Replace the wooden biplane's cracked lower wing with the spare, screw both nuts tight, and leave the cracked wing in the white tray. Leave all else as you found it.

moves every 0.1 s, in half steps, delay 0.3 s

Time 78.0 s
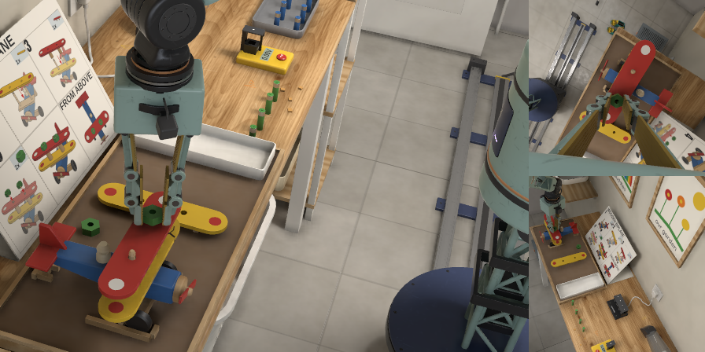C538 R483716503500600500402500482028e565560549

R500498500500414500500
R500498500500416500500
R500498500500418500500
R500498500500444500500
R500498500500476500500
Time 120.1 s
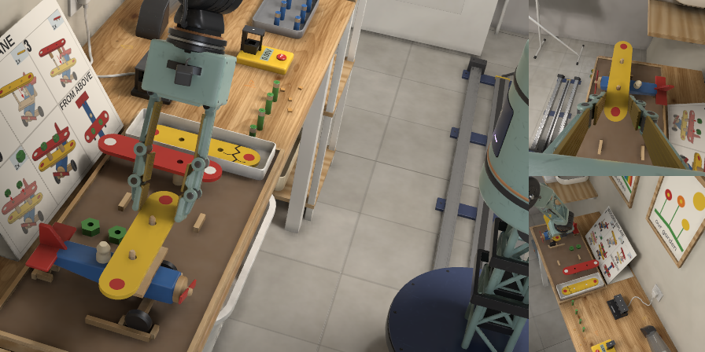C538 R486722512487587453404500527054e561551574

R500524500
R500512500
R500504500
hold
hold
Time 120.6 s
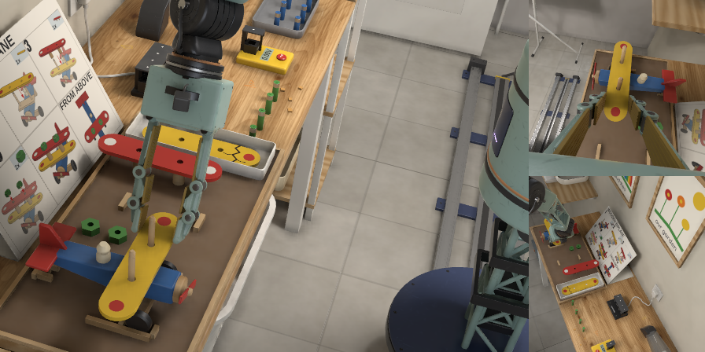C538 R486733512487587452404500527054e555558573

R500502500501500498515
hold
hold
hold
R500492500
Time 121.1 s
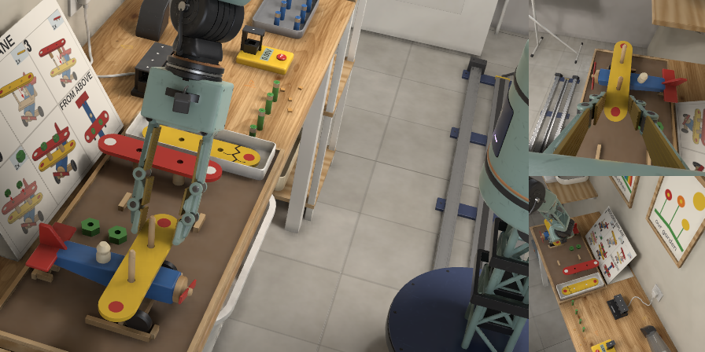C538 R486733512487587452404501527054e555559572

R500472500
R501456503499504502500
R500460507496516502500
R498474518495530504500
R496484531495536504500
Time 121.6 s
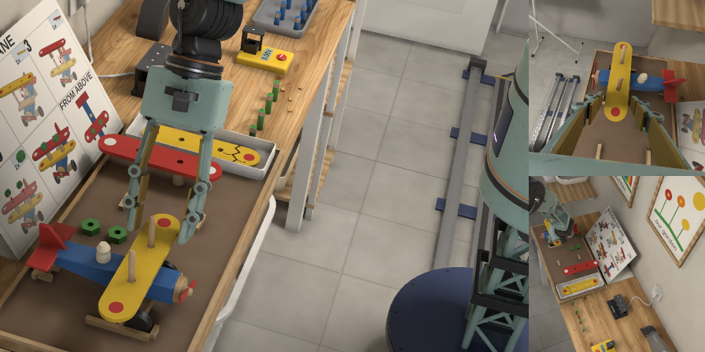C538 R486731512487587452404501527070e556557573

R497486546496538502500
R496492557497538501500
R497498563498538499500
R497498567501540498500
R497498567503540499500
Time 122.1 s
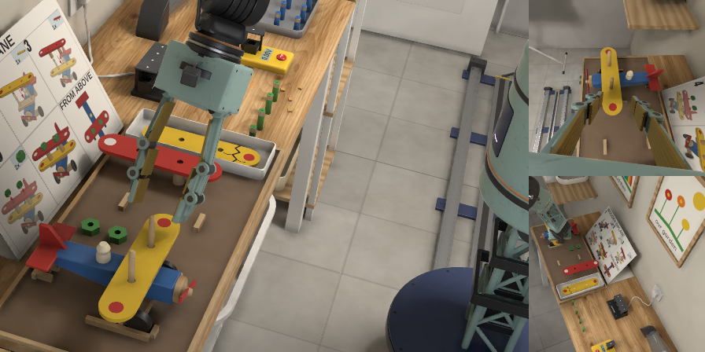C538 R485724518473585454414500550070e562549576

R498500558503538499500
R496502550504538498500
R495502544502536497500
R496498543502536497500
R495498544503536499500
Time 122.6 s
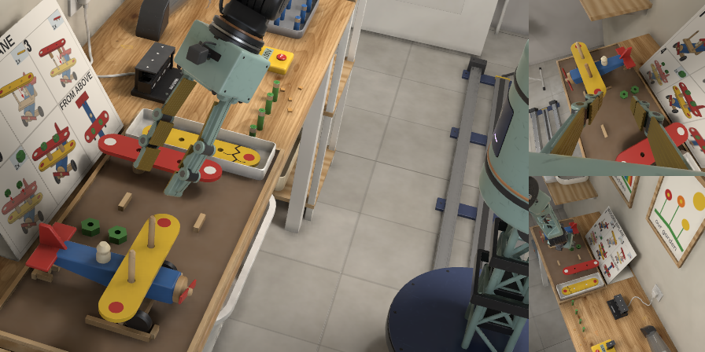C538 R485723535459584465436502577070e565544579

R498498544503536499503
R495500547501536498500
R495500552502538497500
R496502557502538497500
R497504563503538499500
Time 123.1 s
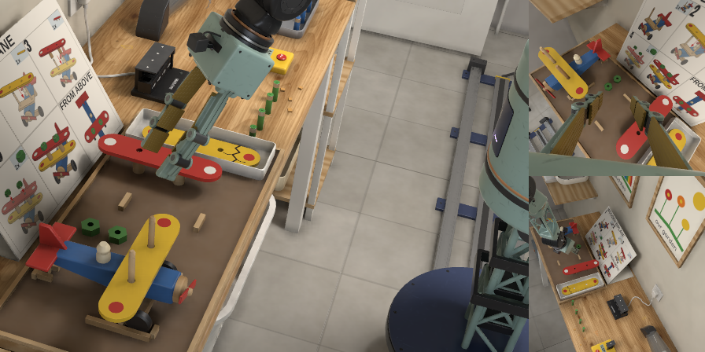C538 R484723547452585479464503593070e568542579

R496508564503538499500
R496510557504538498500
R496514550506538499500
R497518541506536499500
R499524528506532499500
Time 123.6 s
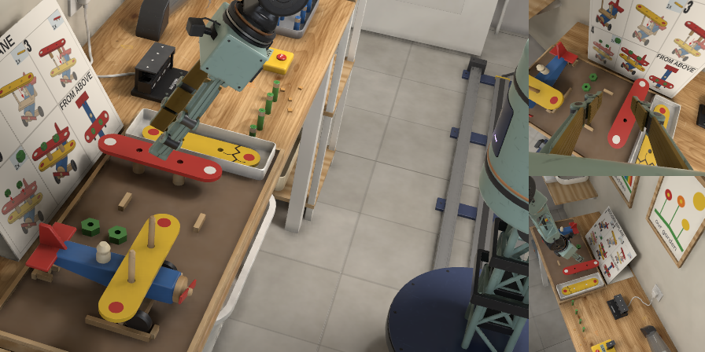C538 R483724562450586494497505600073e568541580

R499526516508528498500
R500530507507518500500
R500532500
R499522502
R498510499
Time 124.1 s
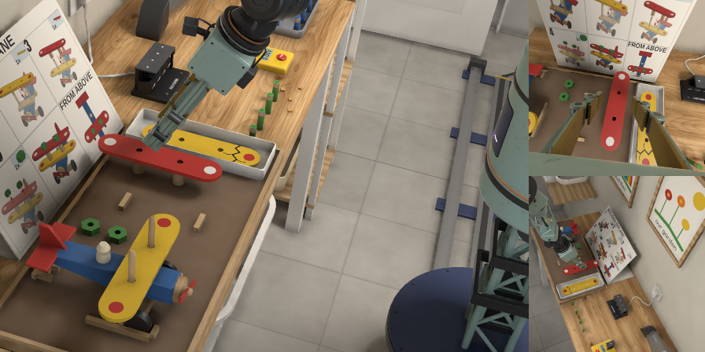C538 R483728571453587511526502597073e565545576

hold
hold
hold
hold
R500516500
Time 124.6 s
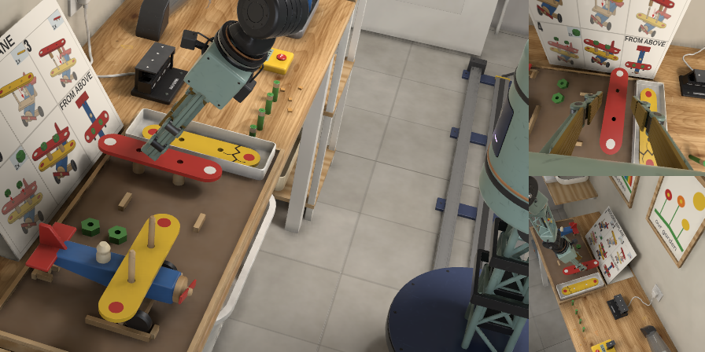C538 R483733571453587514529500596073e563549574

R500532500501502498500
R498540499
R498536499
R501532498
R500530500
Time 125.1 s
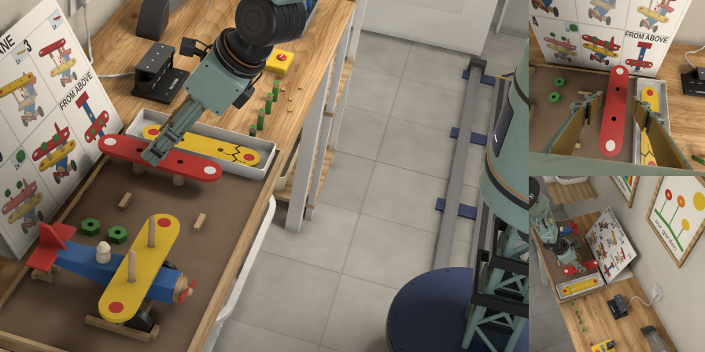C538 R483738571454587515530499595073e561552573

R500518500
hold
hold
R500498500497500501471
R500500500
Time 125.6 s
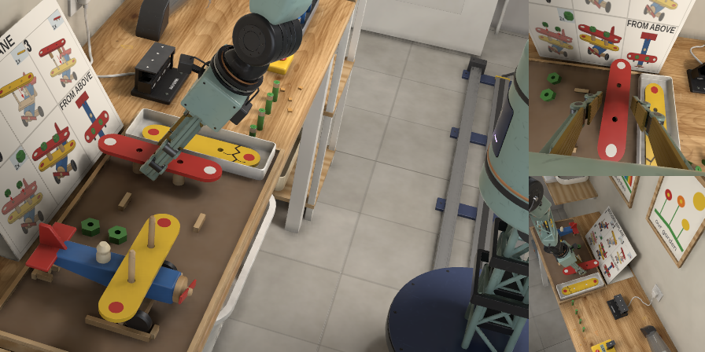C538 R482745571454587515530499595073e556558571

R500500500500500500500
hold
hold
hold
hold
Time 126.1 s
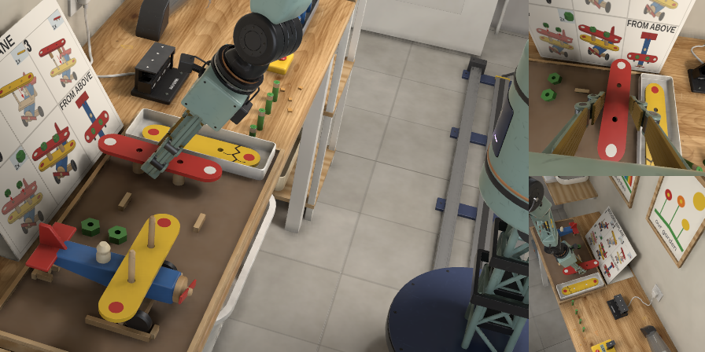C538 R483744571453587514530500595055e556558571

hold
R500478500
R500450500500498500500
R502422501496492502500
R500408500492486505500
R501402498491480506500
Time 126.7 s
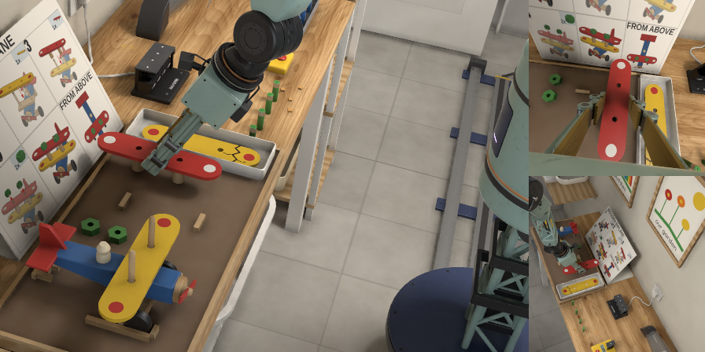C538 R482742571453587515530500595055e557557571

R500402493491476506500
R500416486493474507500
R498430477493472507500
R497442467494470506500
R498454463495470504500
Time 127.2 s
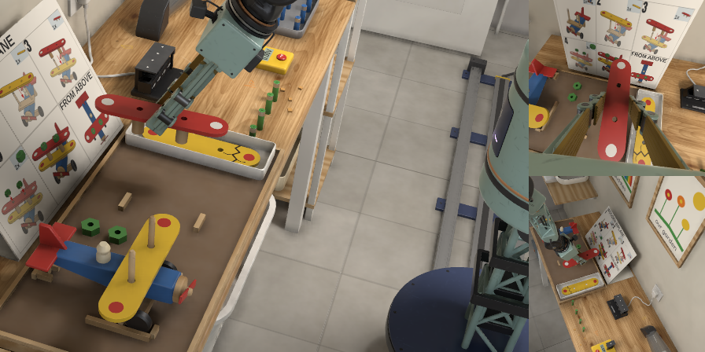C538 R483718570447585502514506599055e570539581

R497464457498470503500
R497474450498468503500
R498480444498466503500
R499486440498466503500
R499492435499466504500
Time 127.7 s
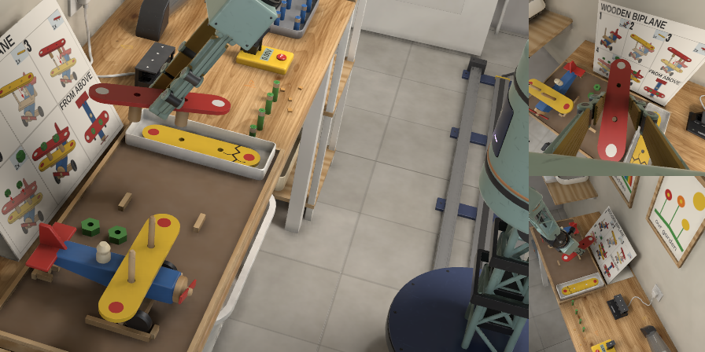C538 R482705561445583486487509599055e579530587

R499496432501464503500
R497496431499464502500
R499496432497464501500
R499498432496464502500
R498498430499464502500
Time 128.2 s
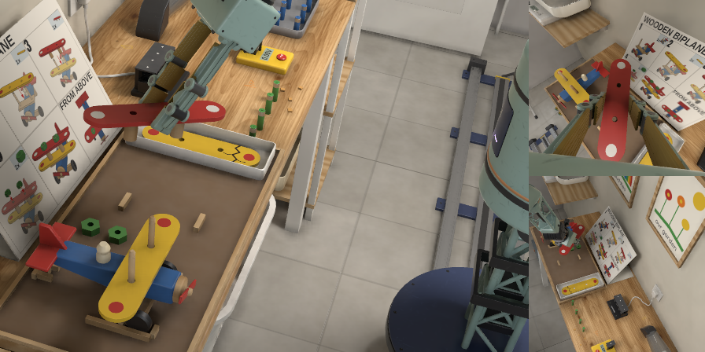C538 R482702545450582471458506591055e580529586

R499496428499464502500
R499496425500462500500
R498496422500462500500
R496496414502460501500
R497496402503462502500
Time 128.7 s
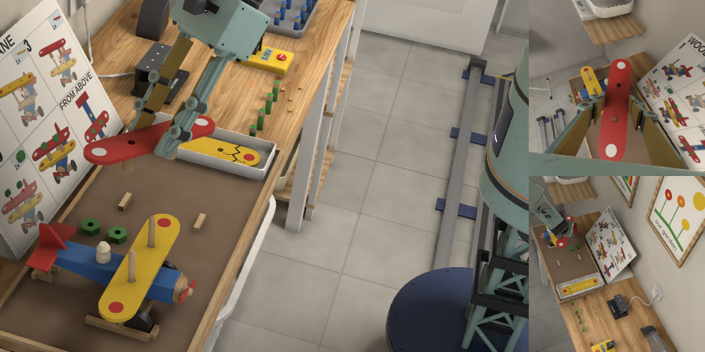C538 R482701527460581458432505573055e577532583

R496496400504462501500
R499500403506462502500
R498506422509466501500
R498512448507472500500
R499516476506482499500
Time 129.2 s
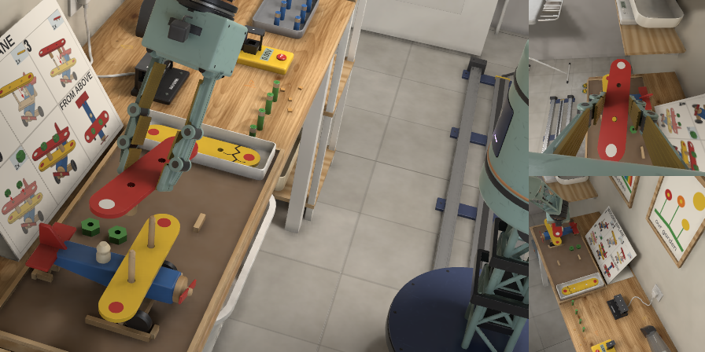C538 R481700503477584451411502545055e573539574

R500522493503490499500
R501520498
R500514500
R500506500
hold
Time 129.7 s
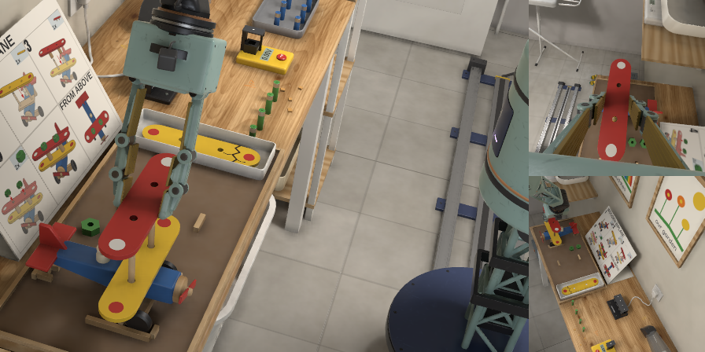C538 R481704494487587453404500528055e568546567

hold
R499504502
R499508502
R497514501
R500516500
R500518500
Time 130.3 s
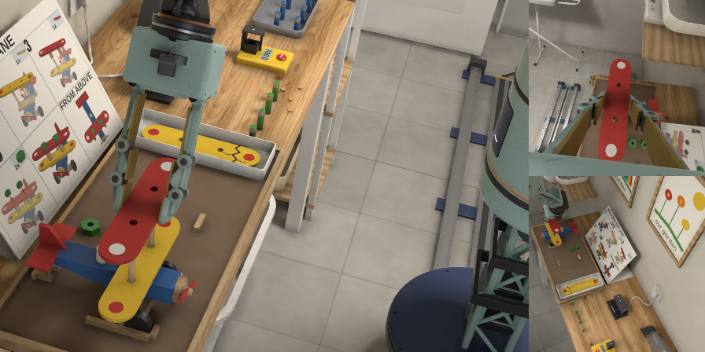C538 R481706494487587453404500528055e568547566

R500522500
R500534500
R500544500
R500548500
R500544500
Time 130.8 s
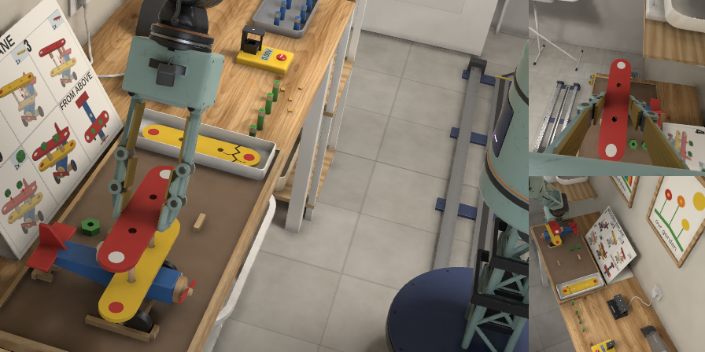C538 R481710494487587453404500528055e565550566

R500536500
R500526500
R500512500
hold
hold
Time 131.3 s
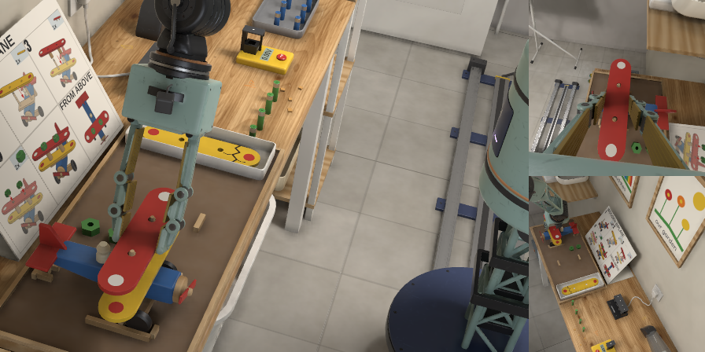C538 R481722494487587453404500528055e561556564

R500504500500500500515
hold
hold
hold
R500486500
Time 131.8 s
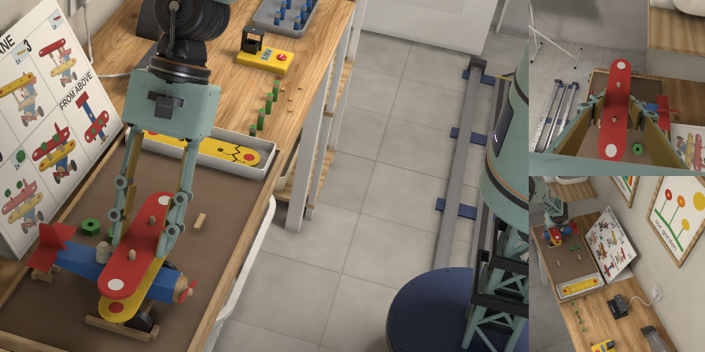C538 R481723494487587453404500528056e560557563

R500464500
R501448503501496506500
R498448503502490518500
R496460507503486528496
R494466513505484532500
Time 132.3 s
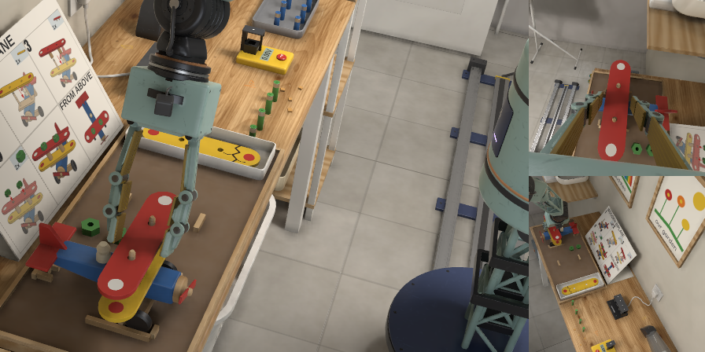C538 R481720494487587453404500528070e561556564

R490474522510484533496
R488480526514484530500
R489488528517486528500
R486492532521486526500
R488496537525486524497
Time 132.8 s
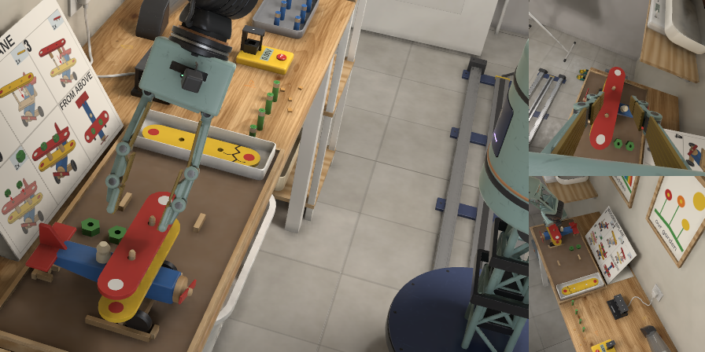C538 R479710497472584453404477516065e569546566

R484500542529484521500
R483502544531484518500
R482504543532484516500
R483506541533484515497
R484508535533484515500
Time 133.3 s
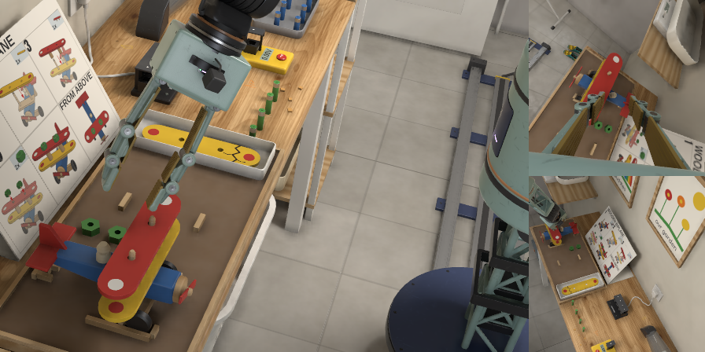C538 R476708506459584464411455495062e573541566

R486508532535484513500
R489510528536482511500
R488514526535482509500
R489516524536482504500
R490516522535482501497
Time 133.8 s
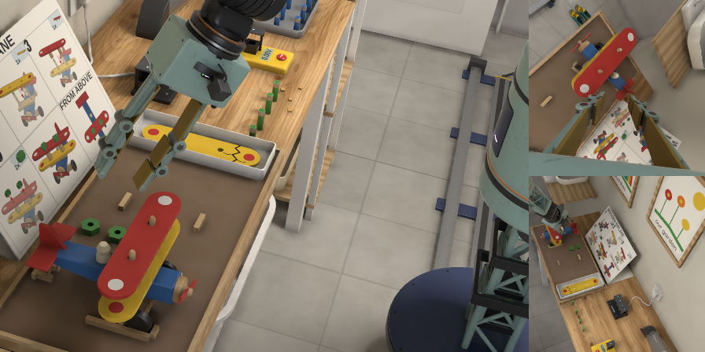C538 R472709516453586480420449468059e575541564

R491516518533482497500
R489518517530484494500
R492522516528482490497
R493524514528480487497
R493526514524480485500
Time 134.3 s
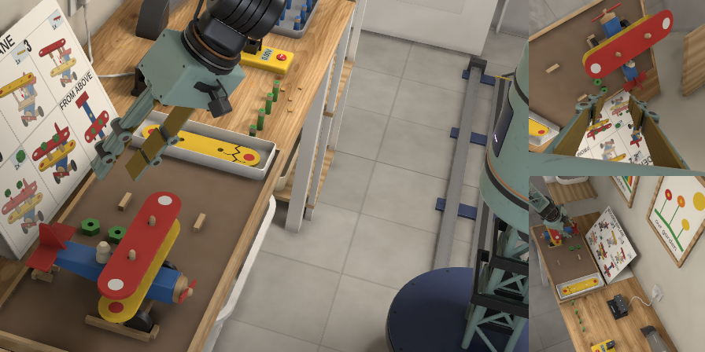C538 R469713523452588498430460441057e573545559

R494530513520480480500
R497536512515478477500
R497538508511476476497
R499544504508474474500
R499548502501474472500
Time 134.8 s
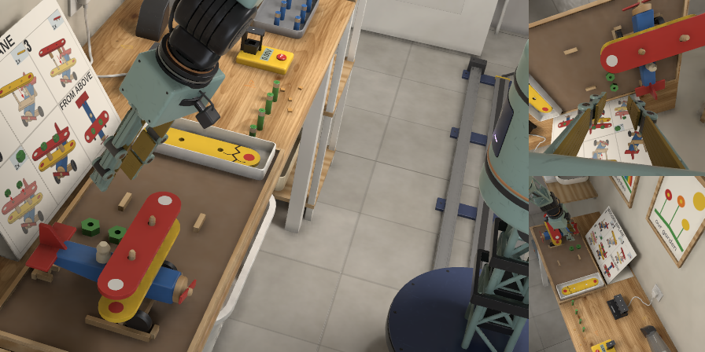C538 R467720527463592510439484422053e567553555

R499552502497474472500
R499554502491476473496
R500554500488476475500
R500550500485478478500
R500542500488486485500
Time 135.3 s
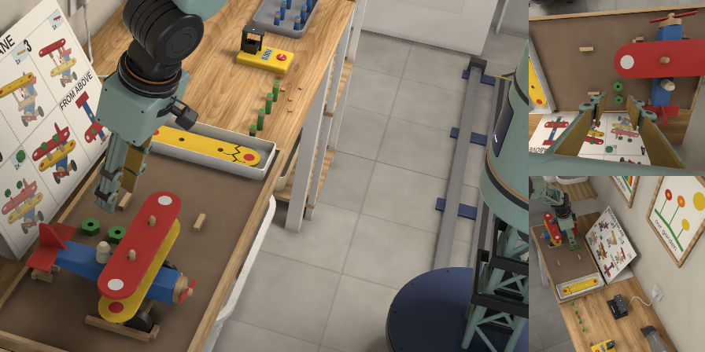C538 R467731528484598510457502410050e557566556

R499530502493492493500
R501518503
R499506502497500501500
R500502500
hold
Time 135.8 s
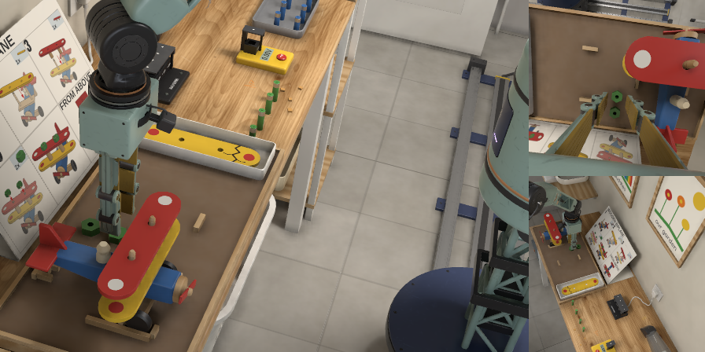C538 R468743528500600501472501404046e547578560

hold
hold
R501510498
R501522498500502500500
R501530498
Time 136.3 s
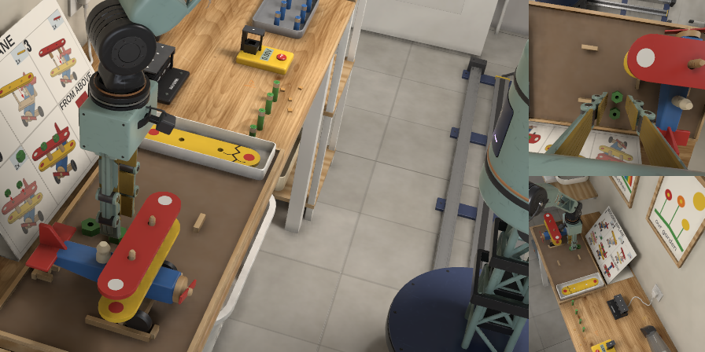C538 R467744528500600500472500404046e547578561

R500528500
R500524500
R500520500
R500512500
hold
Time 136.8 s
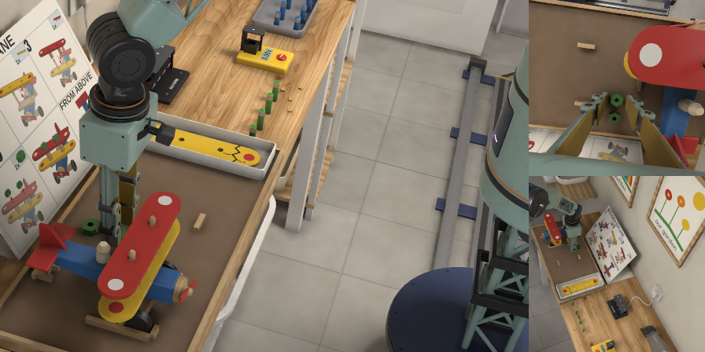C538 R468750528500600500471500404046e545582560

hold
R500500500500500500471
hold
hold
hold
hold
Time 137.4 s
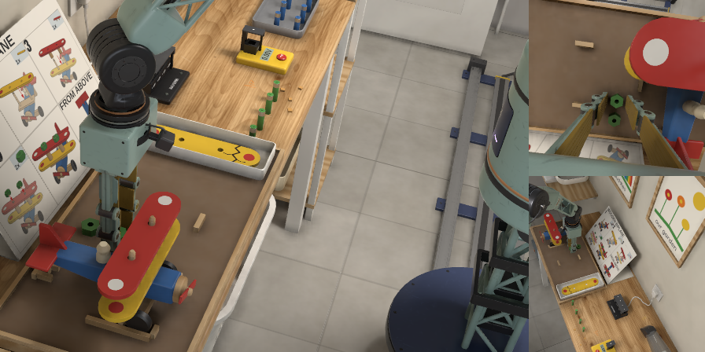C538 R467752528500600500471500404046e544583559

hold
hold
hold
R500478500
R500454500500498500500
R500422500500490500500
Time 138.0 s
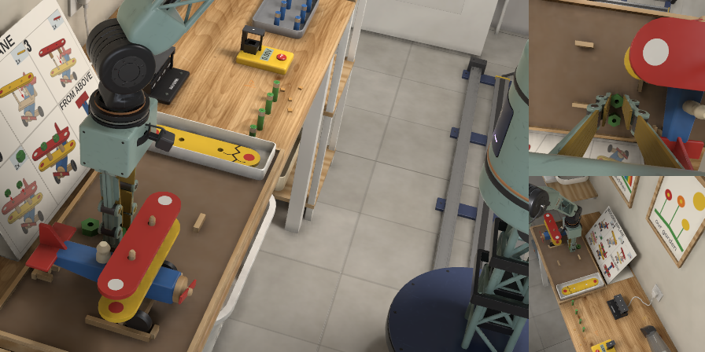C538 R468752528500600500471500404028e544583559

R500408500500482500500
R500398500501478498500
R501396498502476497500
R505398492502476497500
R514400483501474498500
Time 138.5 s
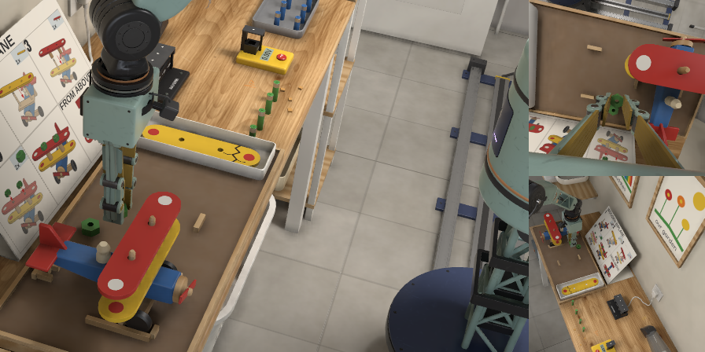C538 R468735528499600499480499402028e549573561

R531416463501472498500
R548436445501472498500
R559460431501474498500
R564478425502478497500
R561494428501478496500
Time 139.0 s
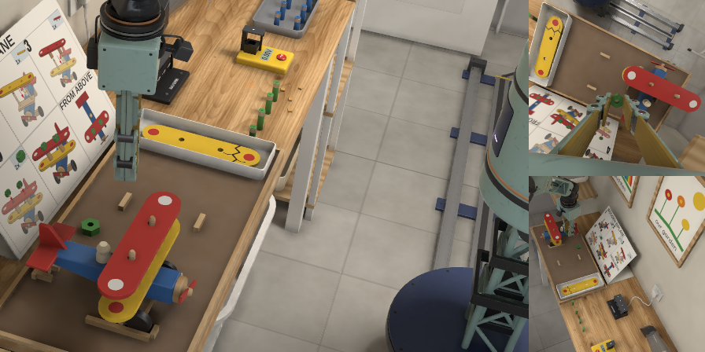C538 R472710523499600499504500400028e560558563

R553506437499480497500
R535516461498484499500
R515524484497488498500
R502522497
R497510501
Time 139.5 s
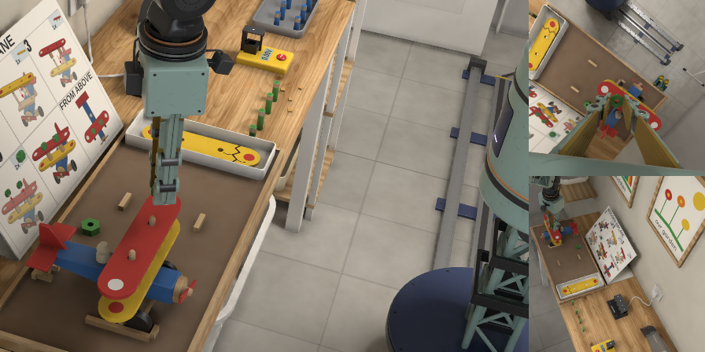C538 R487707505499600501523501403028e570552552

R500502500500500500500
hold
hold
hold
R488506497
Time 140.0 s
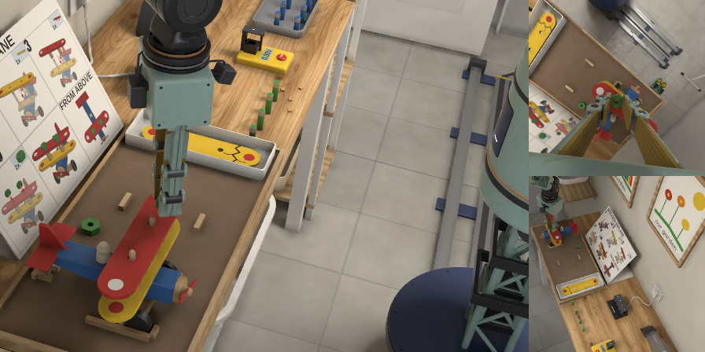C538 R488710504500600500527500404028e569554551

R477512495
R474516495
R479514496
R488512497
R495514497
